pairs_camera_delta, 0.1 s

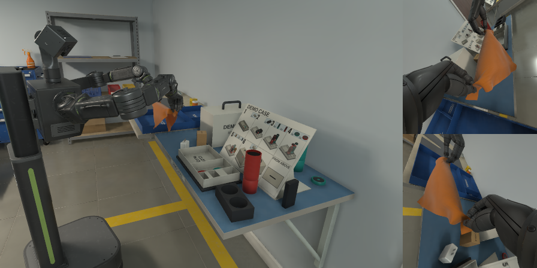R -141 -121 1251, 1 88 48, 26 -46 85, 0, tips 14 37 104, 17 50 104, 4 44 106, -11 42 103, -23 43 92. L -261 -201 1458, 13 95 27, -88 -1 48, 0, tips 13 -35 105, 17 -47 105, 4 -45 107, -10 -40 103, -23 -41 92. Base. Camera 1357, 3 -93 -36

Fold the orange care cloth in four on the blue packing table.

R: position x=+20 y=+20 z=+18 rotation rx=+0.5 ry=-0.4 rz=-0.2 thumb thumb_x=+1 thumb_y=+18 thumb_z=-9 index index_x=+0 index_y=-8 index_z=-3 middle middle_x=+0 middle_y=-7 middle_z=-4 ring ring_x=+0 ring_y=+0 ring_z=+0 little little_x=+0 little_y=+0 little_z=+0 | L: position x=+26 y=+27 z=+22 rotation rx=-0.5 ry=-1.1 rz=-2.7 thumb thumb_x=+2 thumb_y=-23 thumb_z=-11 index index_x=+0 index_y=+10 index_z=-4 middle middle_x=+0 middle_y=+9 middle_z=-4 ring ring_x=+0 ring_y=+0 ring_z=+0 little little_x=+0 little_y=+0 little_z=+0 | base forward=+0 left=+0 turn_left=+0.0
